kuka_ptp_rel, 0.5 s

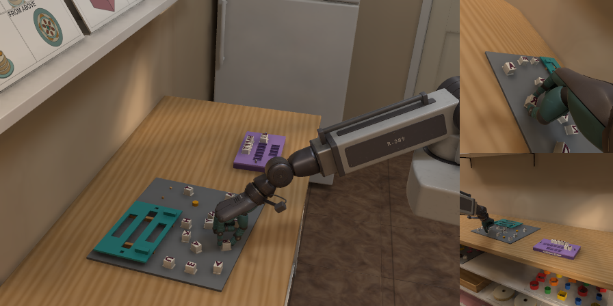R joints -29 68 18 14 -25 -18, 553 318 831, 10 7 -99, 79 60 12, 3, tips 15 31 122, 16 64 122, 6 35 84, -8 31 76, -17 31 67. Torso joints 699. Base. Camera 109 1528 1753, 31 -83 -46, -93 -37 5

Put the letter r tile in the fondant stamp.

PTP_REL {A1 0.31, A2 2.31, A3 -2.5, A4 -0.60, A5 -2.31, A6 0.56}
GRIP(0.0)
SET_middle({middle_x 0.8, middle_y -1.9, middle_z -6.6})
SET_ring({ring_x 0.3, ring_y -1.6, ring_z -5.8})
SET_little({little_x -0.1, little_y -1.3, little_z -7.1})
